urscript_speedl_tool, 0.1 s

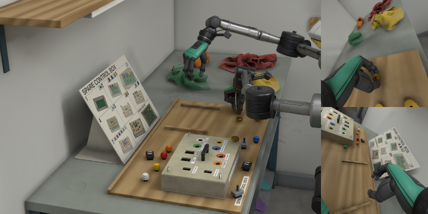R 131 713 2038, 0 100 0, -77 0 -63, 37, tips 15 21 124, 23 72 125, 6 73 125, -10 40 66, -21 39 60. L 305 867 2043, 0 100 0, 20 0 -98, 20, tips 15 -27 125, 24 -61 126, 7 -64 126, -10 -40 66, -22 -39 59. Base. Camera 898, -1 38 92, 100 2 0

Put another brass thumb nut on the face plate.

speedl(in_tool([0.000, 0.000, 0.000, 0.00, 0.00, 0.00]), a=5) # right
rq_move(157) # right
set_thumb([0.000, 0.000, 0.000]) # right
set_index([0.000, 0.000, 0.000]) # right
set_middle([0.000, 0.000, 0.000]) # right
set_ring([0.000, 0.000, 0.000]) # right
set_little([0.000, 0.000, 0.000]) # right
speedl(in_tool([0.000, 0.000, 0.000, 0.00, 0.00, 0.00]), a=5) # left
rq_move(246) # left
set_thumb([0.002, -0.038, -0.010]) # left
set_index([-0.004, 0.014, -0.005]) # left
set_middle([-0.005, 0.016, -0.006]) # left
set_ring([0.000, 0.000, -0.023]) # left
set_little([0.004, -0.005, -0.010]) # left
set_base([0.000, 0.000, 0.00])
